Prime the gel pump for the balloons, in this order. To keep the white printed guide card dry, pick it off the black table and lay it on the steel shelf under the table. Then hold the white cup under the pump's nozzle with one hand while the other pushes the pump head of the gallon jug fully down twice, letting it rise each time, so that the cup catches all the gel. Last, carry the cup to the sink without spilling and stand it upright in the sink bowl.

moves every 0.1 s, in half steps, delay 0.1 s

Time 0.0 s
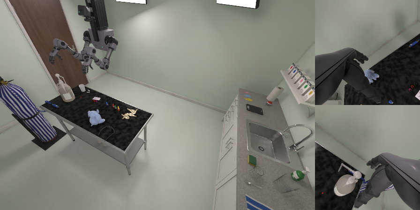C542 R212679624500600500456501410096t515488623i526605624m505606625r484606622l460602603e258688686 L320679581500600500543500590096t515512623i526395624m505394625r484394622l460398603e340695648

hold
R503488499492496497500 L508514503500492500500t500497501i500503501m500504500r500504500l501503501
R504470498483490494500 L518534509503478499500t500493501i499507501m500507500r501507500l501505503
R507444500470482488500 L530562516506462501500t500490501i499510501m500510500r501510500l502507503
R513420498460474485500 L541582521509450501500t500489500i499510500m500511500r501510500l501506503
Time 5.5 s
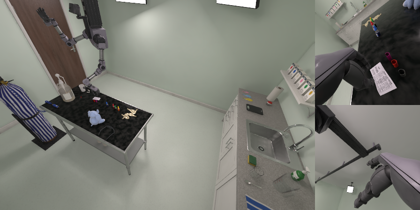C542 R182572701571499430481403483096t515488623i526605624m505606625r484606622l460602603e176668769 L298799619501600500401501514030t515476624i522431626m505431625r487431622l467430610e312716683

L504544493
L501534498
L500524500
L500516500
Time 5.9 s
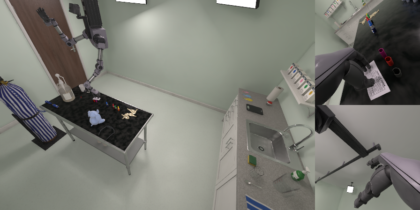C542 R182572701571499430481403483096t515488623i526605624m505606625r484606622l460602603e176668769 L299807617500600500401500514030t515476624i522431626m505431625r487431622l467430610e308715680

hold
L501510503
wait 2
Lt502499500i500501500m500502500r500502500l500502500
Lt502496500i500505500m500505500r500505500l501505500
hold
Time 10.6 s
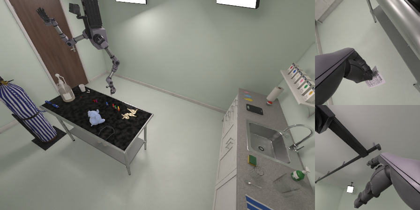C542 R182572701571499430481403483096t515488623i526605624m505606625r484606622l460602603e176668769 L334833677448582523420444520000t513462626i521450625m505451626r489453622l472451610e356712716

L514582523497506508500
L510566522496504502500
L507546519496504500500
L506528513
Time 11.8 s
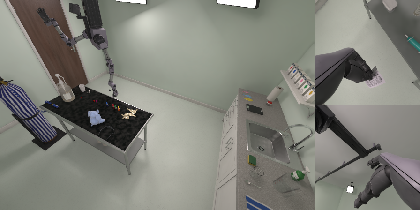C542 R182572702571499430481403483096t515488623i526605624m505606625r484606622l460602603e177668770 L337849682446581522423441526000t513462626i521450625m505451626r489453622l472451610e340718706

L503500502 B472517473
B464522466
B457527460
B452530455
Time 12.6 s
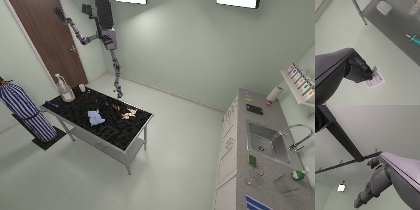C542 R216572733551499414477403488096t515488623i526605624m505606625r484606622l460602603e228668801 L361849676453581535432441544000t513462626i521450625m505451626r489453622l472451610e370718699

B437541440
B438540440
B440539442
B443537445
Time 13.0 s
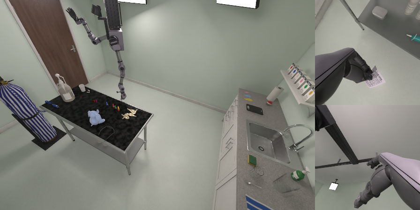C542 R245572749536499407475403492096t515488623i526605624m505606625r484606622l460602603e267668814 L378849669459581542440441555000t513462626i521450625m505451626r489453622l472451610e390718689

B446535448
B450532451
B456527457
B462523463
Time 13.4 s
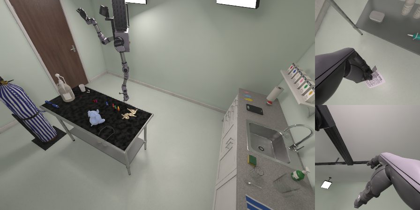C542 R269572759523499403475403495096t515488623i526605624m505606625r484606622l460602603e300668820 L390849660466581548449441562000t513462626i521450625m505451626r489453622l472451610e405718679

B469519471
B477515478
B485509486
B493504493
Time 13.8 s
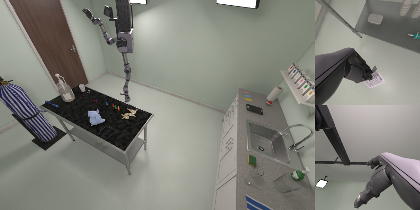C542 R281572762516499401474403497096t515488623i526605624m505606625r484606622l460602603e315668820 L395849656469581550453441566000t513462626i521450625m505451626r489453622l472451610e411718674

hold
hold
hold
hold
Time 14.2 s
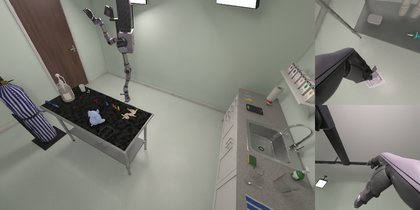C542 R282572762516499401474403497096t515488623i526605624m505606625r484606622l460602603e317668821 L395849656469581550453441566000t513462626i521450625m505451626r489453622l472451610e412718673

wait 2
R500502500 L500502500e500502500
R500508500e500508500 L500508500e500508500
R500516500e500516500 L500516500e500516500
R500524500e500524500 L500524500e502524501
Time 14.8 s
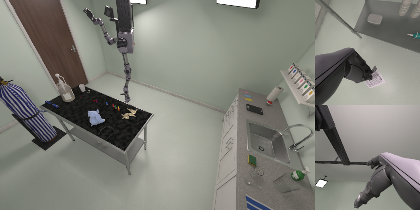C542 R282574762516499401474403497096t515488623i526605624m505606625r484606622l460602603e318670821 L395850656469581550453441566000t513462626i521450625m505451626r489453622l472451610e411720673

R500530500e500530500 L500530500e503530499
R500536500e500536500 L500536500e503536499
R500540500e500540500 L500542500e497542501
R500548500e502546501 L500550500e484546499
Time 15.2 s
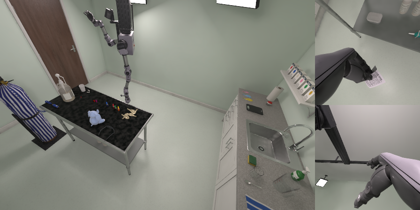C542 R282580762516499401474403497096t515488623i526605624m505606625r484606622l460602603e318674821 L395856656469581550453441566000t513462626i521450625m505451626r489453622l472451610e411725673

R500554500e503550502 L500554500e463550498
R500554500e505552503 L500554500e457550497
R500550500e503548502 L498550499e466548498
R500544500e500544500 L501546498e489544498
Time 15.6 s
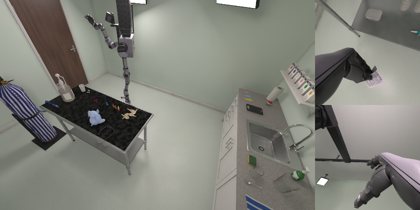C542 R282592762516499401474403497096t515488623i526605624m505606625r484606622l460602603e318687821 L395868656469581550453441566000t513462626i521450625m505451626r489453622l472451610e404737673

R500542500e500542500 L501542498e504544500
R500544500e500544500 L502544501e503544499
R500544500e500544500 L500544500e496544500
R500542500e500544500 L497544501e509544501
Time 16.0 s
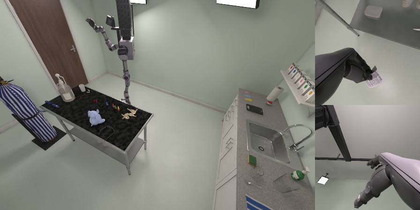C542 R282601762516499401474403497096t515488623i526605624m505606625r484606622l460602603e318696821 L395877656469581550453441566000t513462626i521450625m505451626r489453622l472451610e404746673

R500542500e500542500 L500542500e509544501
R500542500e500542500 L503542499e507542500
R500546500e502546501 L498546499e489546498
R500544500e500544500 L500544500e500544500
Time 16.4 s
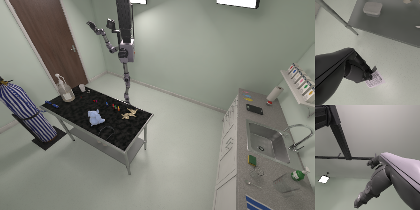C542 R282610762516499401474403497096t515488623i526605624m505606625r484606622l460602603e318705821 L395886655469581550453441566000t513462626i521450625m505451626r489453622l472451610e405755673

R500542500e500542500 L500542500e504544500
R500542500e500542500 L502542501e507542500
R500542500e500542500 L500542500e503542499
R500542500e500542500 L500542500e503542499
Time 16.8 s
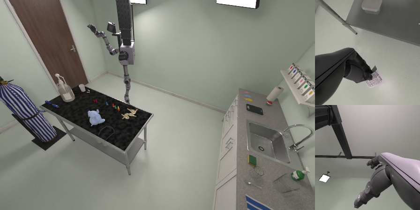C542 R282618762516499401474403497096t515488623i526605624m505606625r484606622l460602603e318714821 L395895656469581550453441566000t513462626i521450625m505451626r489453622l472451610e405764673

R500542500e500542500 L500542500e503542499
R500544500e500544500 L500546500e482544498
R500546500e500546500 L500546500e488546500
R500544500e500544500 L498544499e500544500
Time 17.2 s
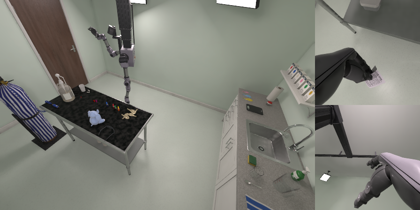C542 R282628762516499401474403497096t515488623i526605624m505606625r484606622l460602603e318723821 L395904656469581550453441566000t513462626i521450625m505451626r489453622l472451610e404773673

R500540500e498540499 L503542499e512542500
R500544500e500544500 L500544500e498544499
R500544500e500544500 L497544501e500544500
R500546500e502546501 L498546499e491544499
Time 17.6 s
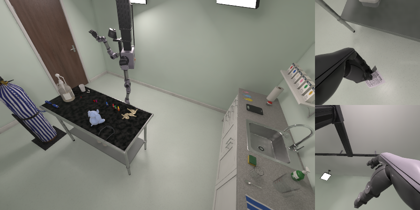C542 R282636762516499401474403497096t515488623i526605624m505606625r484606622l460602603e318732821 L395913655469581550453441566000t513462626i521450625m505451626r489453622l472451610e404781673

R500544500e500544500 L502544501e509544501
R500544500e500544500 L500544500e507544500
R500544500e500544500 L502544501e503544499
R500544500e500544500 L500544500e496544500
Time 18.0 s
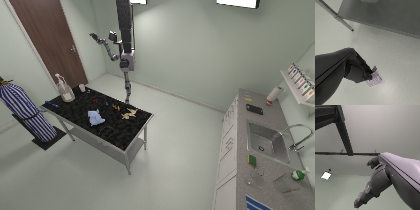C542 R282645762516499401474403497096t515488623i526605624m505606625r484606622l460602603e318741821 L396922656469581550453441566000t513462626i521450625m505451626r489453622l472451610e405791673

R500544500e500544500 L498544499e497544501
R500544500e500544500 L500544500e491544499
R500544500e500542500 L500542500e500542500
R500542500e500542500 L498542499e500542500
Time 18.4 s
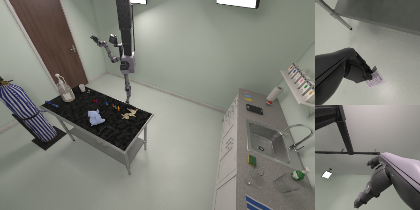C542 R282654762516499401474403497096t515488623i526605624m505606625r484606622l460602603e318750821 L395931656469581550453441566000t513462626i521450625m505451626r489453622l472451610e404800673

R500540500e500540500 L503542499e504542500
R500542500e498542499 L500544500e507544500
R500546500e500546500 L500546500e500546500
R500544500e500544500 L500544500e500544500
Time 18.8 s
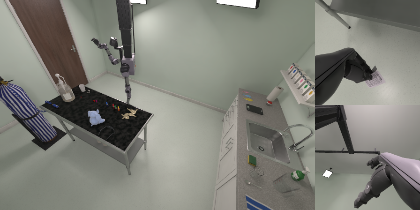C542 R282663762516499401474403497096t515488623i526605624m505606625r484606622l460602603e318758821 L395940656469581550453441566000t513462626i521450625m505451626r489453622l472451610e405808673

R500540500e498542499 L500540500e518542502
R500534500e495536497 L500534500e543540503
R500528500e495530497 L502526501e546532502
R500522500e497522498 L502520501e525524501
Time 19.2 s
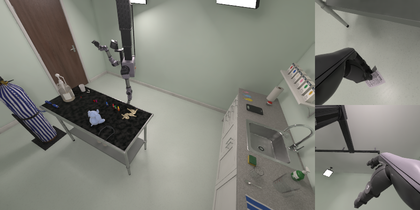C542 R282671762516499401474403497096t515488623i526605624m505606625r484606622l460602603e318766821 L395947656469581550453441566000t513462626i521450625m505451626r489453622l472451610e411816673

R500512500e498514499 L500512500e504514500
L497506501e496506500
Le496502500
hold
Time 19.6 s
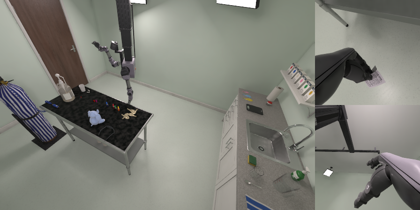C542 R282672762516499401474403497096t515488623i526605624m505606625r484606622l460602603e317768821 L395948656469581550453441566000t513462626i521450625m505451626r489453622l472451610e412818673

hold
hold
R500504500 L500504500e500504500
R500510500 L500510500e500510500
R500520500e500520500 L500520500e500520500
